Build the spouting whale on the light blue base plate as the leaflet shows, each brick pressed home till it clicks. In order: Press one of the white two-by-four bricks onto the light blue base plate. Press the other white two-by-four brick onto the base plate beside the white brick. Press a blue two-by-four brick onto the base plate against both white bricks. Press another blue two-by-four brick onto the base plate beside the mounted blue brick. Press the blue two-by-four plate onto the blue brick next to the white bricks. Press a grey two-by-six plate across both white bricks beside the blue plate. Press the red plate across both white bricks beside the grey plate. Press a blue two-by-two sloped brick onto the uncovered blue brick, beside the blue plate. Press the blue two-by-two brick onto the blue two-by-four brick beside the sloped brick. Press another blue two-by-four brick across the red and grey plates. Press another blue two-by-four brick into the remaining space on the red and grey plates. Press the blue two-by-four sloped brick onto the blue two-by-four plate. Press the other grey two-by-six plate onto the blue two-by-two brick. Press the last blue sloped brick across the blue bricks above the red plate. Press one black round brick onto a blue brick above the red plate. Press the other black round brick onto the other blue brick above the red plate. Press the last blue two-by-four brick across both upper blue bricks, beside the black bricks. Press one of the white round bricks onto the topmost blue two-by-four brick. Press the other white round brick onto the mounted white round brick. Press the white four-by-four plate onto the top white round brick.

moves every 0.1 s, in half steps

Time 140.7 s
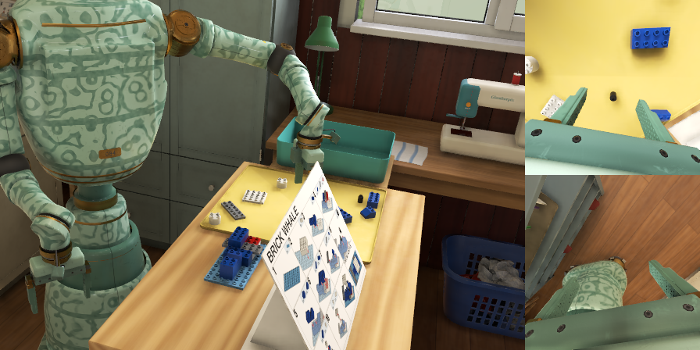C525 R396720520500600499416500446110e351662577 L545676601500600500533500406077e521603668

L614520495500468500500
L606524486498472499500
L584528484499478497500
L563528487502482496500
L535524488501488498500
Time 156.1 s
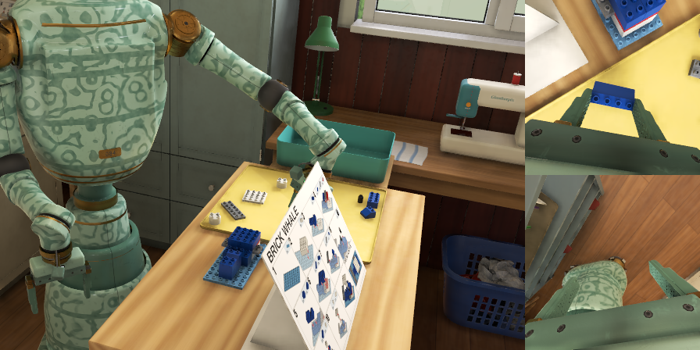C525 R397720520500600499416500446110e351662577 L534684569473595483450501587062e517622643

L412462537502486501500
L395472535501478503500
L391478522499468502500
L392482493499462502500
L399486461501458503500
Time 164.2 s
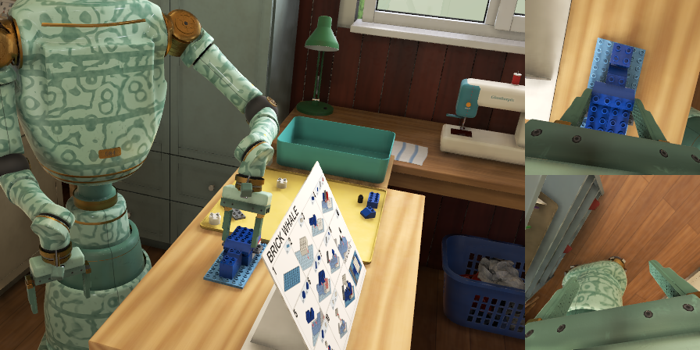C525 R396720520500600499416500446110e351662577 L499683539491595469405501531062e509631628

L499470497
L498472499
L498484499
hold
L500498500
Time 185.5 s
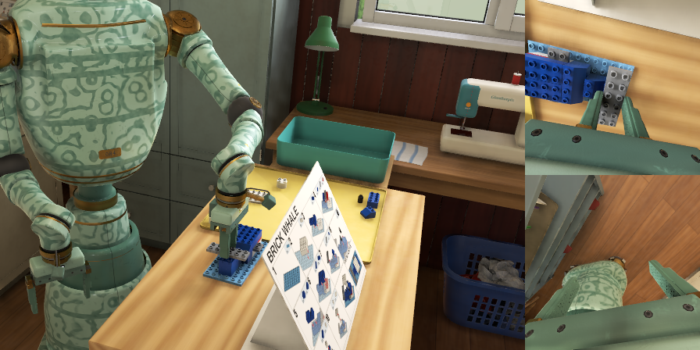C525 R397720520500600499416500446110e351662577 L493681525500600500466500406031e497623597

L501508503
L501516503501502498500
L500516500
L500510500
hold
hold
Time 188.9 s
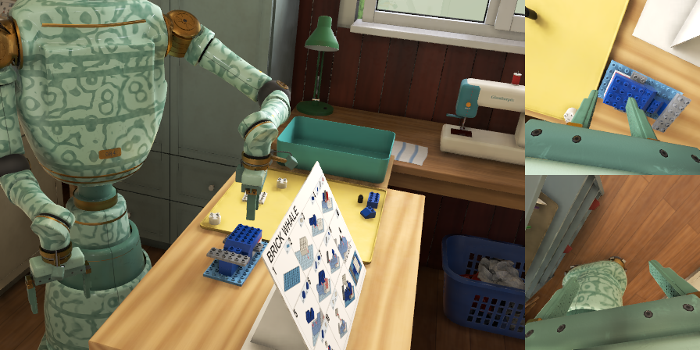C525 R397720520500600499416500446110e351662577 L507673560501600500487500401045e517619632

L567492607502474501500
L571494605502474501500
L575496600500476500500
L580496596500476500500
L584496591502476501500
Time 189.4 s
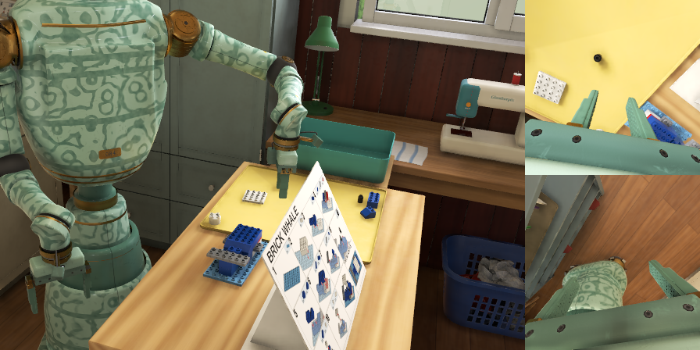C525 R397720520500600499416500446110e351662577 L527671588500600500511500401045e522608660

L587498586502476501500
L591502581501476498500
L595504579501476498500
L598506573500476500500
L600506568498478499500
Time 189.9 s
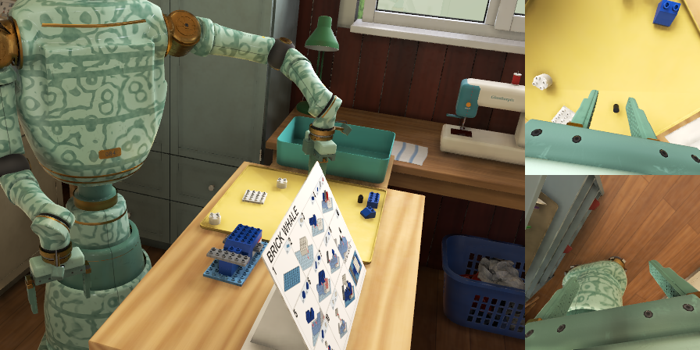C525 R396720520500600499416500446110e351662577 L552672610500600500533501406045e521599672

L600512563499478497500
L598516558501480498500
L581520543501484498500
L563522531501488498500
L536522518501494498500
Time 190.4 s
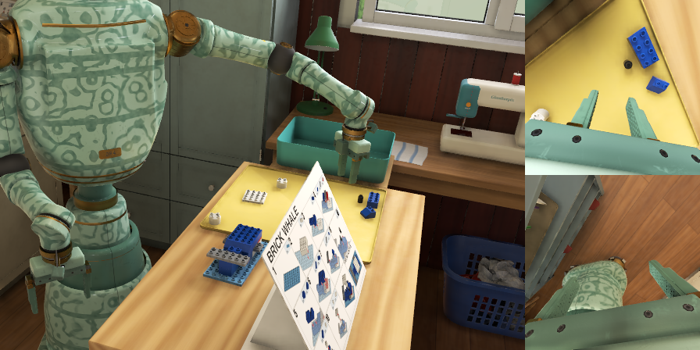C525 R397720520500600499416500446110e351662577 L574676623500600500547500412045e521603668

L517518506501496498500
hold
L499502497500500500500
L498500499
hold
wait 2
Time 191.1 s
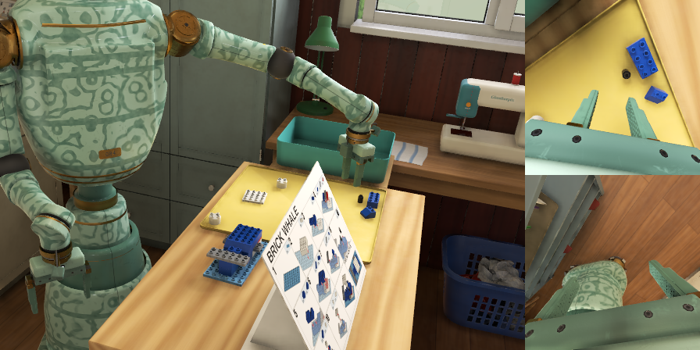C525 R397720520500600499416500446110e351662577 L578679625500600500549500413045e521605666

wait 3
B499503496
B498510486
L500500500 B496521472
B495529461
B494532456
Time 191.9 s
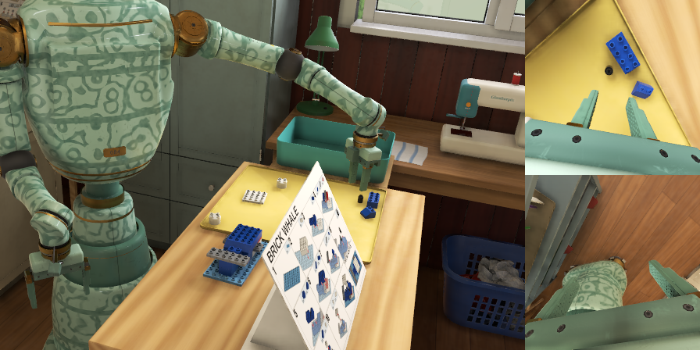C525 R395720525500600499412500452110e354662586 L583679616500600500543500410045e530605662

B494530458
B495524467
B498515480
hold
hold
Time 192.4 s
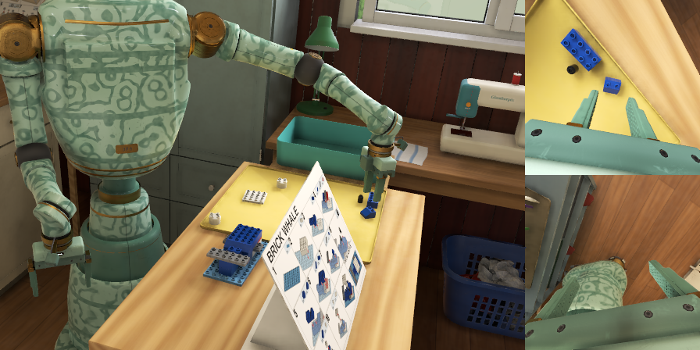C525 R393720533500600499408500461110e358662597 L590679604500600500533500406045e541605654

hold
hold
hold
hold
hold
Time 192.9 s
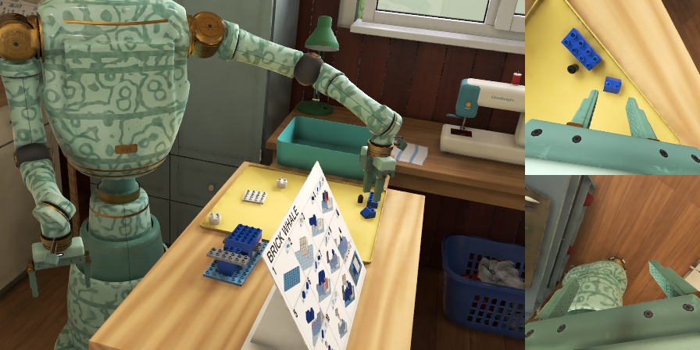C525 R393720532500600499408500461110e358662597 L589679604500600500534500406045e541605655

L497510501
L499526502500498500500
L499538502
L499542502
L499542502
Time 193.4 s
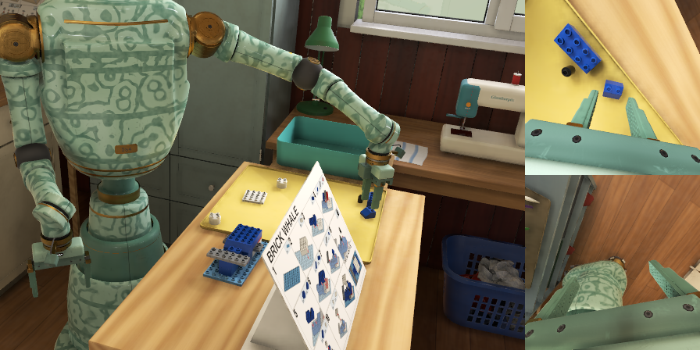C525 R393720532500600499408500461110e358662597 L589685604500600500534500406045e540608652

L500536500
L500526500
L498514499
L499506502
hold
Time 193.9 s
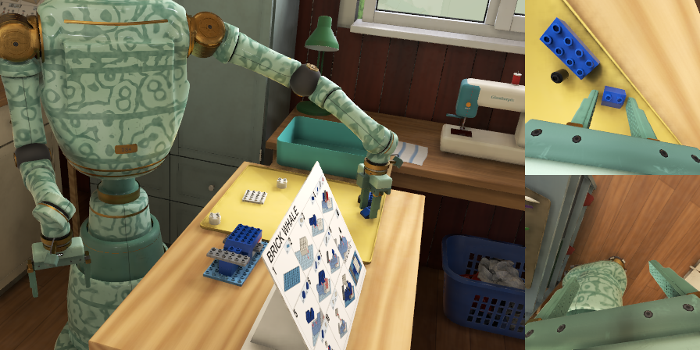C525 R393720532500600499408500461110e358662597 L589693604500600500534500406045e539612650

hold
L500498500500500500460
L500498500500500500460
L498498499500500500460
L498500499500500500490
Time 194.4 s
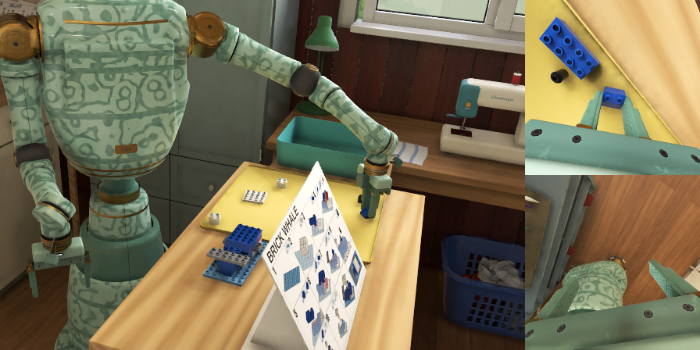C525 R393720532500600499408500461110e358662597 L589693604500600500534500406030e539612650

L500500500500500500490
L500498500500500500490
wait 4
L500488500
L499474502
L494458504
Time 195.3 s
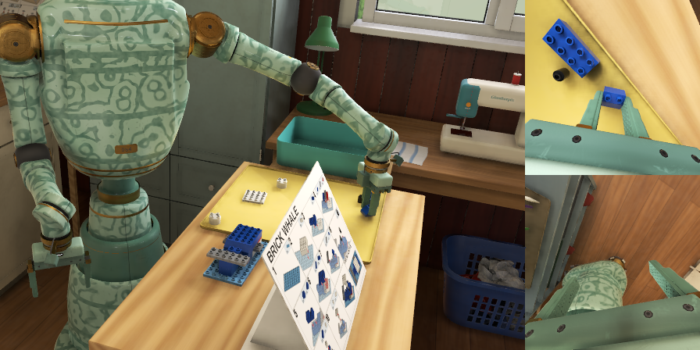C525 R393720532500600499408500461110e358662597 L589690604500600501534500406030e539610651

L484448505498502499500
L457446510500510500500
L428454515499522502500
L409464517501536503500
L401472515501546503500
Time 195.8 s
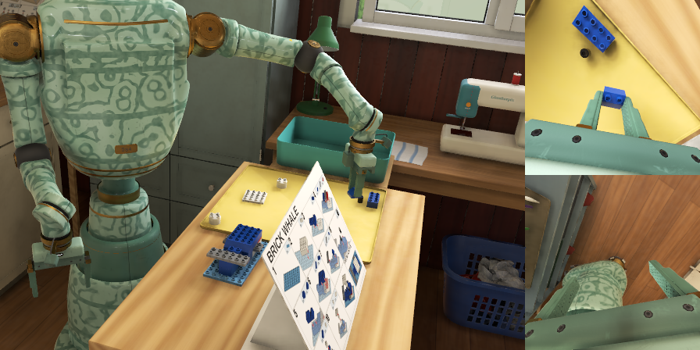C525 R393720532500600499408500461110e358662597 L575678607501600500519500402030e541596665

L401478511501554503500
L400480504501562503500
L400484495501564503500
L401486488501564503500
L402488478502564501500
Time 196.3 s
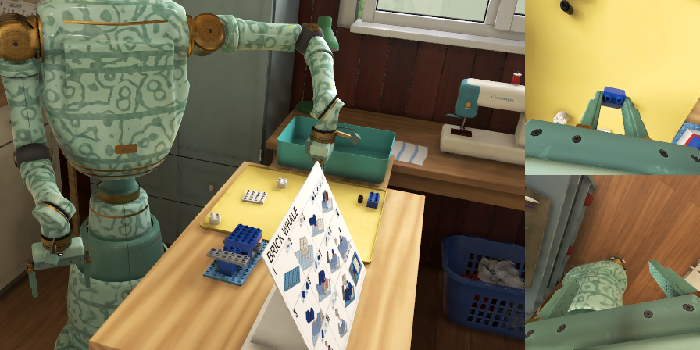C525 R393720532500600499408500461110e358662597 L549673607500600500465500406030e540587671

L406490469500564500500
L410492457499564502500
L416494449499562502500
L421496438500562500500
L427498432500562500500
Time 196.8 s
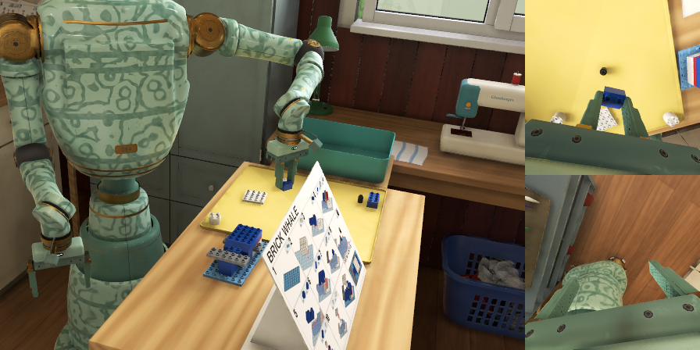C525 R393720533500600499408500461110e358662597 L525671594501600500418501442030e541600663

L435500425500562500500e493572420
L441502421500562500500
L448504416500562500500
L454508412500562500500
L461512411498558499500
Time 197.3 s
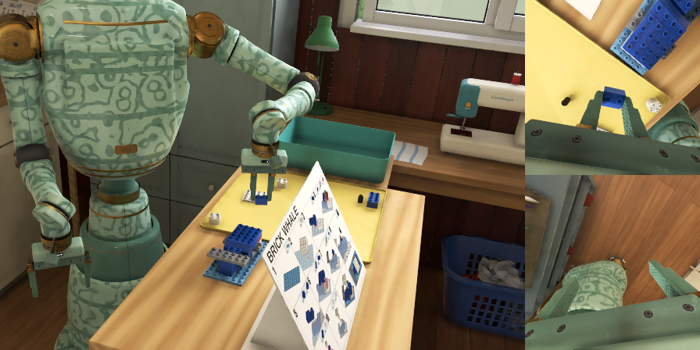C525 R393720532500600499408500461110e358662597 L510672572501600501400501498030e536617640

L466516416498552499500
L476518432498540499500
L483520449500530500500
L493518470499518502500
L497514487497508501500
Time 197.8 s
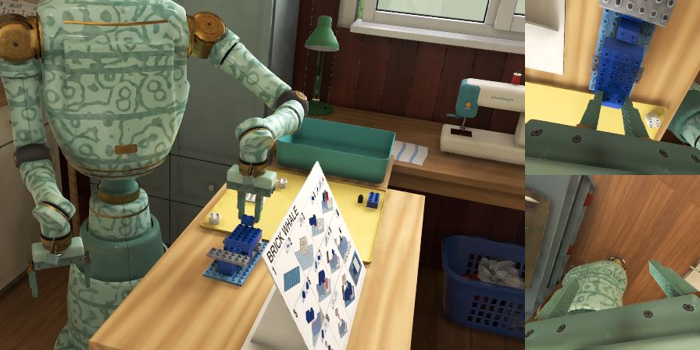C525 R393720532500600499408500461110e358662597 L504677556501600501405501532030e529625624

L499508497
hold
L500500500500500500500
hold
L501500503
L501504503
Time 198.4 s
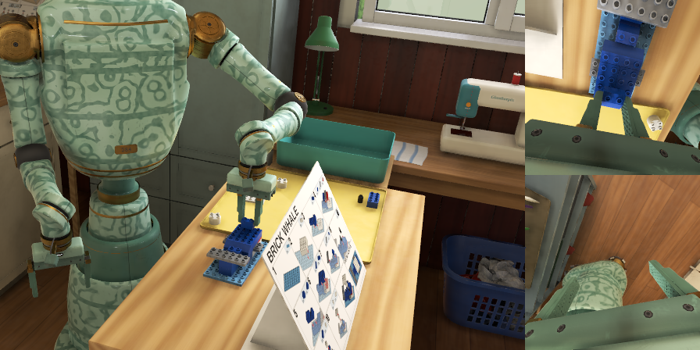C525 R393720532500600499408500461110e358662597 L504678555501600500406501534030e528625624

L499510502
L499512502503500499500
L499510502
hold
hold
L500502500
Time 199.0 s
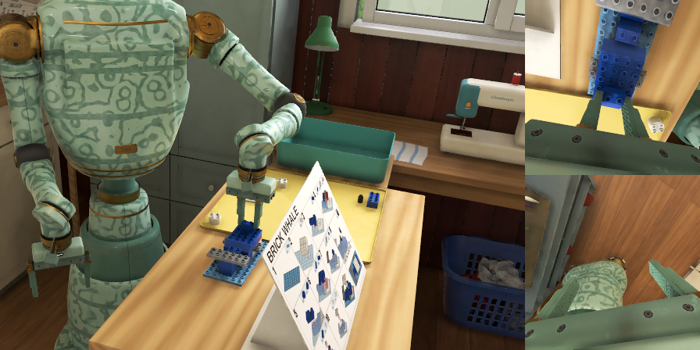C525 R393720532500600499408500461110e358662597 L504680555501600500406501533030e528626624

L498500499
hold
L499502497
L500500500
L501502503
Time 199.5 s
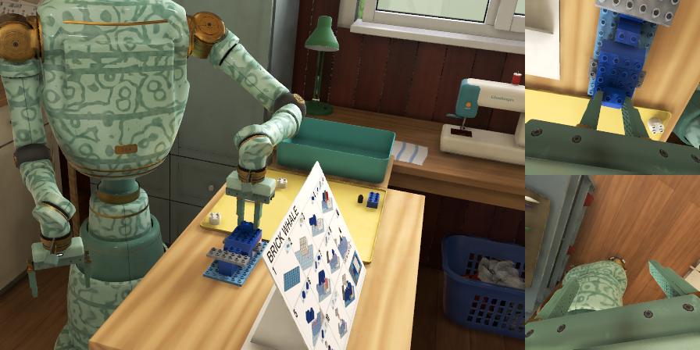C525 R393720532500600499408500461110e358663597 L504680555501600501406501534030e528626623

L501508503
L501516503
L499522502500500500500
L499526502
hold
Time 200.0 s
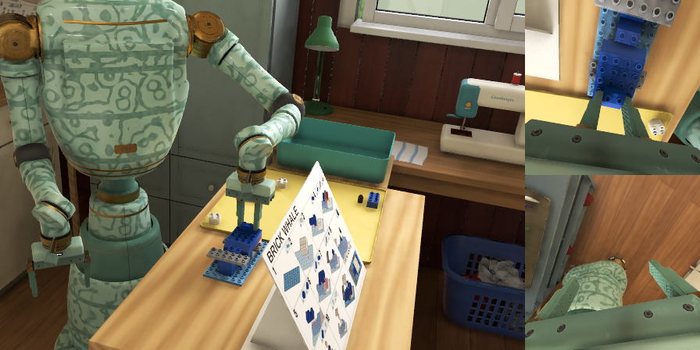C525 R392720533500600499408500461110e358662597 L504681555501600500406501534030e527627623

L501524503
L501516503
L501508503
L499502502
L499496502
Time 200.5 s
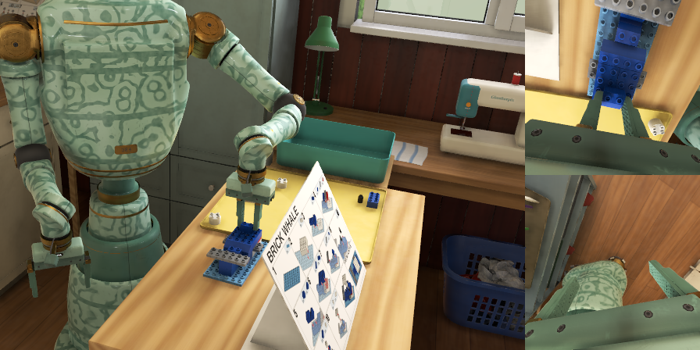C525 R393720532500600499408500461110e358663597 L504681555501600500406501534030e527627624

hold
hold
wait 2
L500500500
L500500500500500500510
hold
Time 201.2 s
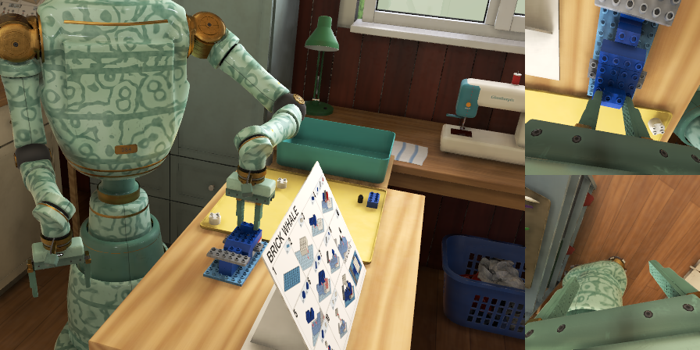C525 R393720532500600499408500461110e358662597 L504681555501600500406501534032e528627623

hold
hold
hold
L500486500
L503472504
L515462523e518482522
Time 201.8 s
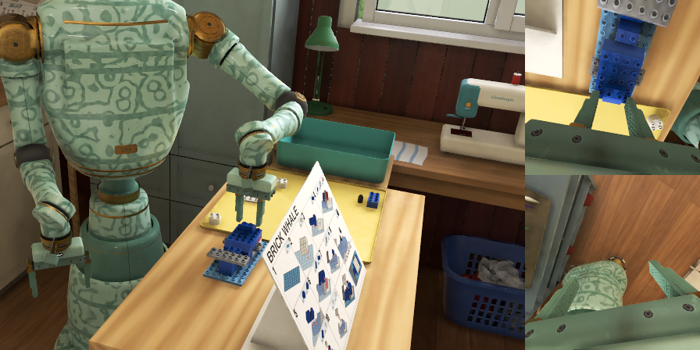C525 R393720532500600499408500461110e358662597 L505677556501600500406501534040e528625623

L531458545500502500500
L552466571500508500500
L569478590500516500489
L581488598500526500500
L586492597502534501500
